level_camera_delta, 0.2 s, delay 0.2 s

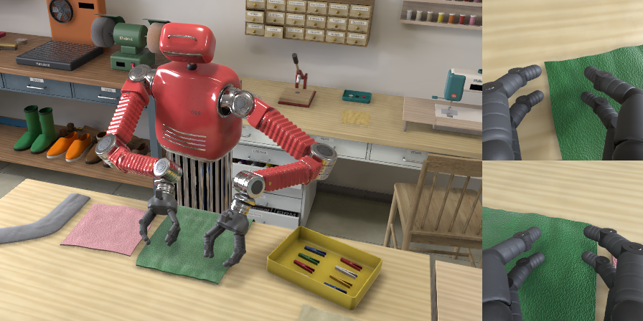R -239 1019 1307, -6 57 -82, -100 0 7, 50, tips 18 -33 147, 18 33 147, -18 33 147, -18 -33 146. L -46 1014 1218, -37 79 -49, -85 -7 52, 50, tips 18 33 147, 18 -33 147, -18 -33 147, -18 33 147. Camera 1074, 1 49 87, 100 -2 0

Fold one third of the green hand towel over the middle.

R500500500500500500499t500500500i500500500m500500500r500500500 L472482479493491496499t500500500i500499500m500501500r500501500
